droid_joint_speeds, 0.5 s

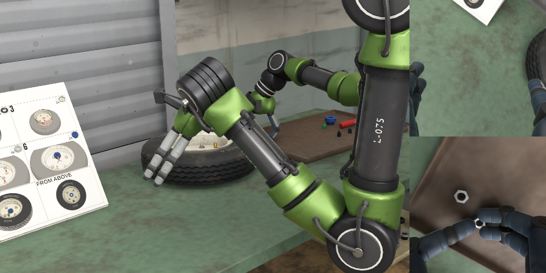R joints 5 41 58 28 -70 134, 756 -236 4, 0 0 -100, -79 -61 0, 3, tips 0 -11 129, 12 9 131, -12 9 131. L joints 24 -2 140 48 -93 106, 500 297 152, 58 10 -81, 43 -88 20, 126, tips 0 75 146, 12 -74 146, -12 -74 146. Torso joints 587. Base. Camera -339 933 505, 72 -63 -29, -66 -75 -4

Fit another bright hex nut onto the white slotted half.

[-0.16, -0.02, 0.34, -0.20, -0.19, 0.24, 0.99, 0.000, 0.000, 0.000, 0.000, 0.000, 0.000, 0.000, 0.000, 0.000, 0.00, 0.00, 0.00, 0.00, 0.00, 0.00, 0.00, 0.000, 0.000, 0.000, 0.000, 0.000, 0.000, 0.000, 0.000, 0.000, 0.000, 0.000, 0.000, 0.000]
